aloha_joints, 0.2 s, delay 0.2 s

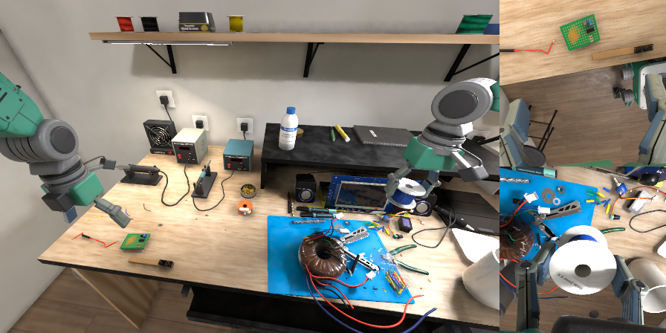R joints 137 38 31 101 -55 -63 36, 509 -333 211, 0 0 -100, -1 -100 0, 62. L joints 153 10 -13 126 -7 -25 -10, 381 396 159, 0 0 -100, 0 -100 0, 116. Torso joints 261. Base. Camera 129 13 531, 81 8 -59, 10 -99 0
[2.674, 0.175, -0.226, 2.203, -0.122, -0.444, -0.171, 1.00, 2.400, 0.659, 0.548, 1.771, -0.968, -1.096, 0.633, 0.53, 0.261, 0.000, 0.000, 0.000]

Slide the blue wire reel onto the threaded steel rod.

[2.669, 0.186, -0.232, 2.197, -0.126, -0.444, -0.178, 1.00, 2.399, 0.649, 0.553, 1.770, -0.964, -1.098, 0.639, 0.45, 0.261, 0.000, 0.001, 0.000]
